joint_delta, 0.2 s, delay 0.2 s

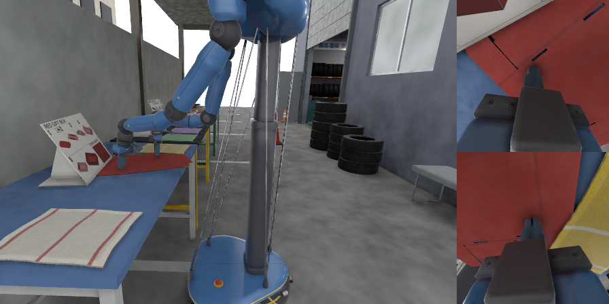R joints 12 7 87 1 -93 -36, 477 -300 824, 3 0 -100, 41 -91 1, 4. L joints -28 32 47 -1 -64 3, 600 -56 818, 23 -11 -97, -42 -91 0, 0. Torso joints 752. Base. Camera 89 1158 1232, -3 -97 -26, -100 3 3

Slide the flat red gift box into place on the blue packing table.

R478536475536562556569 L501505479501515499500 B500500500
